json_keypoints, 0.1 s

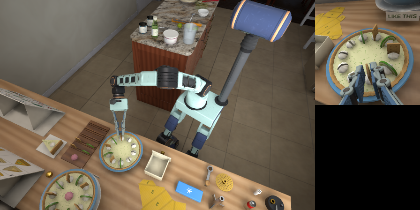R 504 -217 92, 59 53 -60, 67 -74 0, 14. Base. Camera 806 234 979, -51 -35 -78, -60 80 3
{"arm": {"points": [432.6, -281.4, 164.4, 492.3, -204.7, 91.9, 515.1, -230.0, 91.9]}, "base": [0.0, 0.0, 0.000]}

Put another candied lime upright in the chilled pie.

{"arm": {"points": [430.1, -277.6, 179.4, 490.7, -199.8, 106.9, 520.2, -237.6, 106.9]}, "base": [-0.1, 0.1, 0.000]}
